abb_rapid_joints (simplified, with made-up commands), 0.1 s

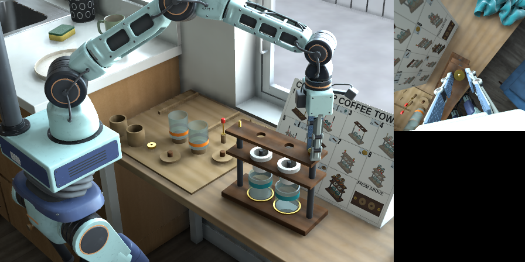R joints 38 52 -28 62 24 71 -22, 422 -498 989, 0 1 -100, -67 -75 -1, 38. Torso joints 384. Base. Camera -690 -1292 1881, 57 63 -53, 73 -69 -4
MoveAbsJ [37.9,52.4,-28.1,61.9,23.6,71.0,-22.4], v10, fine, tool0;
g_MoveTo 38.0;
Set_torso [384.1];
Set_base [0.0,0.0,0.0];

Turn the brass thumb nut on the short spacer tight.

MoveAbsJ [40.5,51.5,-22.6,61.8,18.8,70.3,-45.9], v300, fine, tool0;
